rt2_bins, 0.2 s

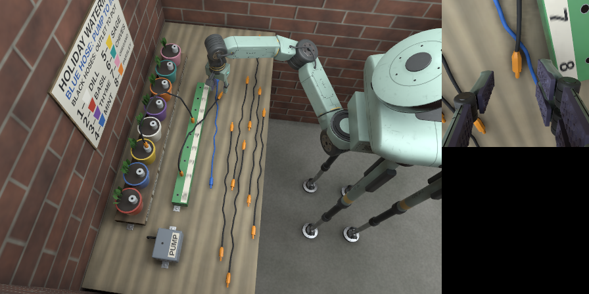R 720 -191 85, -3 -8 -100, 95 -33 0, 46. Base. Camera 601 621 1131, 6 -45 -89, -99 -13 0

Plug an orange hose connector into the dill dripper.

0 128 125 123 120 131 136 158 128 128 128
